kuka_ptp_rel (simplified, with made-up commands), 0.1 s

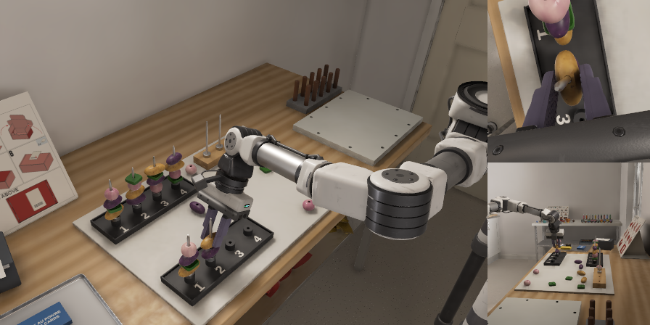R joints -81 99 101 110 -71 -84 70, 679 306 919, 9 42 -91, 98 -21 0, 24. Torso joints 671. Base. Camera 304 924 1643, 36 -73 -58, -88 -47 5

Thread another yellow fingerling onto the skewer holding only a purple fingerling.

PTP_REL {A1 0.04, A2 -0.19, A3 0.19, A4 -0.05, A5 0.22, A6 0.09, A7 -0.06}
GRIP(21.2)
